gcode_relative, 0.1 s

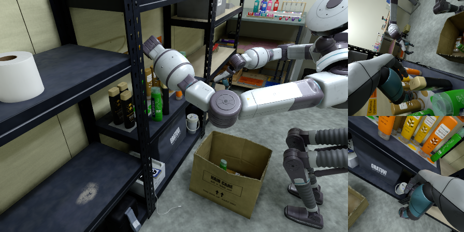R 716 -224 578, -15 0 -99, 99 -1 -15, 51, tips 21 22 153, 30 93 155, 6 94 155. L 935 201 830, 45 -26 -86, 50 87 0, 47, tips 21 -25 153, 30 -92 154, 6 -92 154. Base. Camera 350 1212 1339, 38 -74 -55, -89 -46 0

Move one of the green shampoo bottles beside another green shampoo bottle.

T1 G91 G1 X0.0 Y0.0 Z0.0 A0.0 B0.0 C0.0 S51.0
T2 G91 G1 X0.8 Y10.8 Z2.4 A-1.0 B0.7 C5.5 S47.4
